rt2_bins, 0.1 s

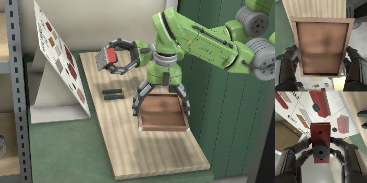R 572 -147 153, 99 16 -2, -12 64 -76, 39, tips 18 -27 146, 18 27 146, -18 28 146, -18 -27 146. L 489 199 166, 0 0 -100, -98 17 0, 126, tips 19 74 146, 18 -71 147, -18 -71 147, -18 73 146. Base. Camera 849 1221 870, -23 -82 -52, -97 24 6

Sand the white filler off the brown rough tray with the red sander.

0 126 137 128 121 118 141 207 128 128 128 128 128 128 128 128 128 128 128 128 128 128 128 128 128 128 25 128 128 128 128 128 128 128 128 128 128 128 128 128 128 128
